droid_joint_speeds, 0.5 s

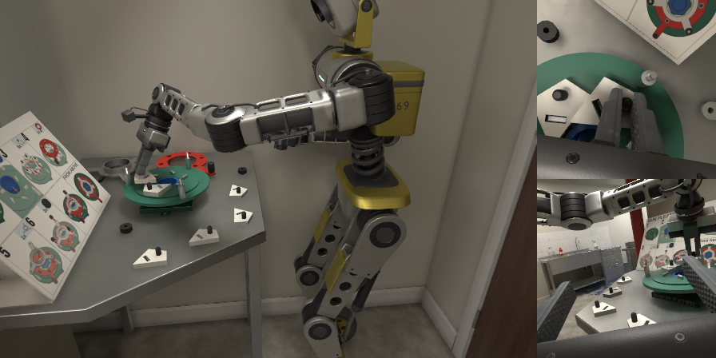R joints -46 -3 13 135 -66 64 -101, 256 -111 138, 60 76 25, 78 -63 5, 110. L joints 77 2 -77 60 -136 92 84, 605 35 104, 42 24 -88, 50 -87 0, 11. Torso joints 440. Base. Camera 281 953 514, -3 -90 -44, -100 3 -1

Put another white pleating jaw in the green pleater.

[0.00, 0.00, 0.00, 0.00, 0.00, 0.00, 0.00, 0.00, -0.02, -0.01, -0.01, -0.02, -0.02, -0.05, 0.00, 1.00, 0.000, 0.000, 0.000, 0.000]
